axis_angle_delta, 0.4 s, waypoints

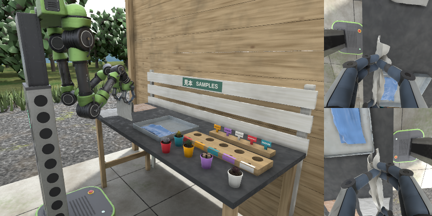R 420 -79 993, 0 0 -100, -100 -1 0, 0, tips 0 -5 141, 12 6 144, -12 7 144. L 420 82 992, 0 0 -100, 100 1 0, 0, tips 0 6 142, 12 -5 144, -12 -5 144. Base. Camera -237 -1379 1320, 57 78 -25, 81 -59 -1

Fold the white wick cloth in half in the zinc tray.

right position: -0.1 0.0 0.0; rotation: 0.90 -0.42 -0.08 0.1; thumb: 0.0 2.1 -1.3; index: 0.0 -1.7 -0.9; middle: 0.0 -1.8 -0.9
left position: -0.1 0.0 0.0; rotation: 0.93 -0.36 0.07 0.1; thumb: 0.0 -2.1 -1.3; index: 0.0 1.6 -0.8; middle: 0.0 1.7 -0.9
base: 0.8 7.6 0.0
